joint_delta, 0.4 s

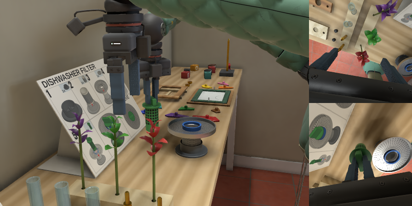R joints 123 14 -108 98 -60 77 -47, 684 141 174, 1 0 -100, -83 -55 -1, 13. L joints 143 66 -123 104 113 -101 34, 669 484 280, 0 0 -100, 0 -100 0, 110. Torso joints 449. Camera 532 1015 440, 15 -94 -30, -99 -15 -2

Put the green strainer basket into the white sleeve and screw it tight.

R511532572587505538312487 L499499500498500500499500 T499
